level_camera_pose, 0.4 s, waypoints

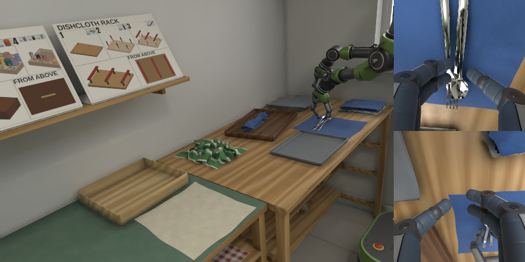R 675 506 1764, 2 100 -1, 70 -2 -71, 20, tips 0 -19 146, 12 18 146, -12 18 146. L 615 596 1601, 9 100 1, -66 5 75, 20, tips 0 19 145, 12 -18 147, -12 -18 147. Base. Camera 635, -4 35 94, 99 12 0
R669627691502600499570498429020t500500500i500500500m500500500 L654649650509600501434505575020t500500500i500500500m500500500 B500500500

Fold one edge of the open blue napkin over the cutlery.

R654627678502600498570497429020t500501500 L635629649503600499431503572019
